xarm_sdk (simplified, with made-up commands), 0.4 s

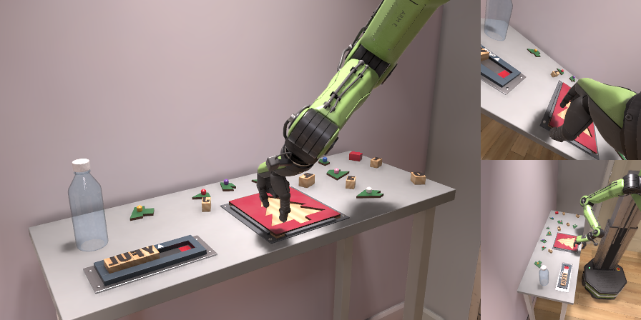R 190 -439 79, -7 -6 -100, -21 -97 7, 31, tips 15 15 125, 15 79 125, 6 44 74, -10 40 66. Base. Camera 807 186 491, -61 -72 -33, -76 65 -3
arm.set_servo_cartesian([190.4, -438.9, 78.5, 175.7, 3.4, -12.4])
arm.set_gripper_position(276)
arm.move_thumb(14.7, 15.0, 124.6)
arm.move_index(14.8, 78.5, 125.2)
arm.move_middle(6.4, 43.7, 74.0)
arm.move_ring(-9.8, 39.8, 66.3)
base.move(0.0, 0.0, 0.0)

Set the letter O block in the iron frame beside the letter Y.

arm.set_servo_cartesian([186.6, -439.1, 78.4, 175.8, 3.1, -12.3])
arm.set_gripper_position(277)
arm.move_thumb(15.0, 15.2, 124.6)
arm.move_middle(6.1, 43.8, 73.9)
base.move(-100.8, 8.1, -9.6)
